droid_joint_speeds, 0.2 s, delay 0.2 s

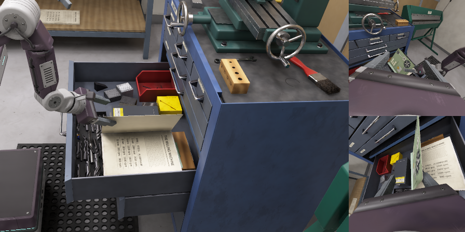R joints 6 46 131 141 50 31, 512 -112 235, 69 41 -60, 20 -90 -38, 76. L joints 14 -12 124 72 54 82, 431 72 567, 62 -64 -45, -71 -70 3, 110. Torso joints 479. Camera 444 -1098 1078, 23 73 -64, 97 -19 13

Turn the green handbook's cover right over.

[-0.40, -0.06, -0.10, 0.36, -0.17, -0.70, 0.31, 0.00, 0.00, 0.00, 0.00, 0.00, 0.00, 0.00, 0.000]
